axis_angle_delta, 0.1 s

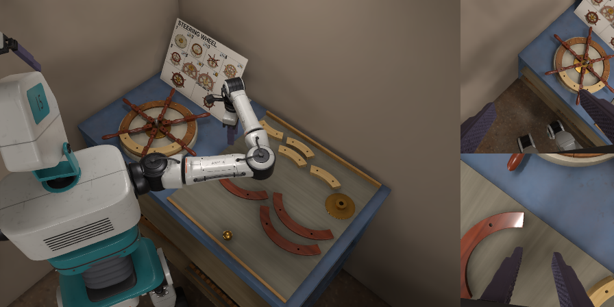R 253 -576 128, 0 1 -100, 79 -61 -1, 45. L 417 51 529, 27 -25 -93, -23 -95 19, 128. Base. Camera -639 -185 1311, 55 -24 -80, -39 -92 0

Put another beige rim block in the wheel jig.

right position: -2.5 -6.0 0.0; rotation: -0.07 -0.01 -1.00 7.5
left position: 0.0 0.0 0.0
base: 0.0 0.0 0.0
